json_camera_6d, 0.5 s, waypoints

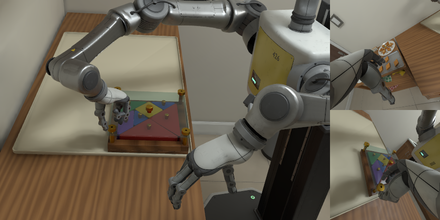R -157 36 1160, -5 82 57, 67 -39 63, 35, tips 14 25 134, 26 76 136, 7 76 135, -11 44 71. L 77 162 789, -6 82 57, 97 -9 23, 104, tips 9 10 133, 25 -112 135, 6 -113 135, -11 -113 131. Base. Camera 810, 6 -82 -57
{"right": {"position": [-0.157, 0.036, 1.160], "rotation": [-0.738, -0.409, 0.537, 0.674, -0.393, 0.626], "gripper": 0.035, "thumb": [0.014, 0.025, 0.134], "index": [0.026, 0.076, 0.136], "middle": [0.007, 0.076, 0.135], "ring": [-0.011, 0.044, 0.071]}, "left": {"position": [0.077, 0.162, 0.789], "rotation": [-0.238, -0.567, 0.789, 0.969, -0.085, 0.231], "gripper": 0.104, "thumb": [0.009, 0.010, 0.133], "index": [0.025, -0.112, 0.135], "middle": [0.006, -0.113, 0.135], "ring": [-0.011, -0.113, 0.131]}, "base": [0.000, 0.000, 0.000]}

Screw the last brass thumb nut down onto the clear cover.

{"right": {"position": [-0.157, 0.036, 1.159], "rotation": [-0.938, 0.151, -0.313, -0.342, -0.562, 0.753], "gripper": 0.036, "thumb": [0.014, 0.025, 0.134], "index": [0.026, 0.076, 0.135], "middle": [0.007, 0.075, 0.135], "ring": [-0.011, 0.044, 0.071]}, "left": {"position": [0.077, 0.162, 0.789], "rotation": [-0.238, -0.566, 0.789, 0.969, -0.085, 0.231], "gripper": 0.104, "thumb": [0.009, 0.010, 0.133], "index": [0.025, -0.112, 0.135], "middle": [0.006, -0.113, 0.135], "ring": [-0.011, -0.113, 0.131]}, "base": [0.000, 0.000, 0.000]}
